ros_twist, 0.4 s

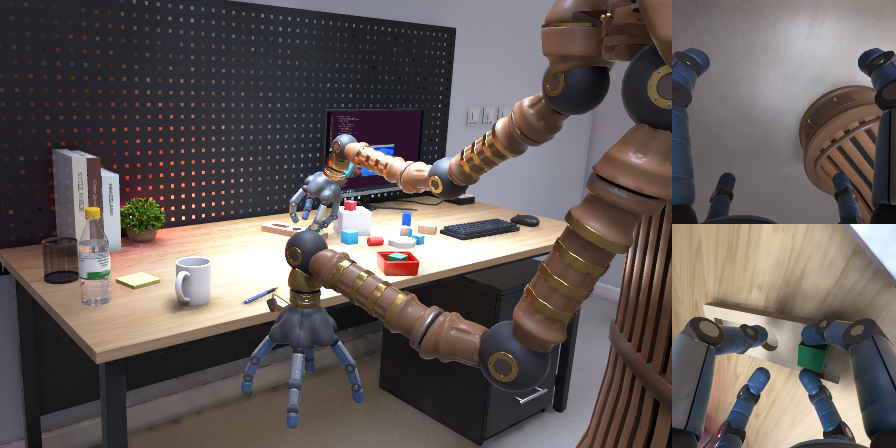R 704 -889 802, 41 -18 -90, -29 91 -31, 58, tips 0 -38 179, 39 0 179, 0 39 179, -38 0 179. L 586 -28 668, 0 0 -100, 0 -100 0, 195, tips 0 110 179, 110 0 179, 0 -110 179, -110 0 179. Camera 434 1102 1279, 9 -97 -23, -99 -10 5

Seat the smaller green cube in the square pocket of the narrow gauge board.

right_twist: {linear: {x: -0.002, y: 0.002, z: 0.074}, angular: {x: 0.00, y: 0.00, z: 0.00}}
right_gripper: {position: 0.063}
right_thumb: {thumb_x: 0.000, thumb_y: -0.015, thumb_z: 0.000}
right_index: {index_x: 0.012, index_y: -0.001, index_z: -0.001}
right_middle: {middle_x: -0.001, middle_y: 0.010, middle_z: -0.001}
right_ring: {ring_x: -0.016, ring_y: 0.000, ring_z: 0.001}
left_twist: {linear: {x: 0.000, y: 0.000, z: 0.000}, angular: {x: 0.00, y: 0.00, z: 0.00}}
left_gripper: {position: 0.195}
left_thumb: {thumb_x: 0.000, thumb_y: 0.000, thumb_z: 0.000}
left_index: {index_x: 0.000, index_y: 0.000, index_z: 0.000}
left_middle: {middle_x: 0.000, middle_y: 0.000, middle_z: 0.000}
left_ring: {ring_x: 0.000, ring_y: 0.000, ring_z: 0.000}
